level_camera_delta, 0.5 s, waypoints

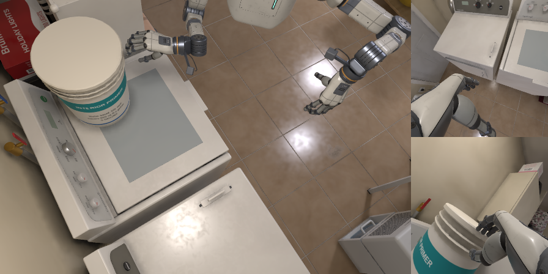R -155 879 627, -77 64 -4, -63 -77 -4, 42, tips 15 18 125, 22 75 126, 4 76 125, -12 76 121, -27 78 109. L 444 830 490, -15 86 48, 19 -46 87, 96, tips 15 12 123, 21 -106 124, 4 -106 125, -13 -107 122, -28 -104 102. Camera 2167, 9 93 35, 99 -10 0

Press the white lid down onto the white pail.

R482518500500499509499t500500500i501500501m500500500r500500500 L500500500
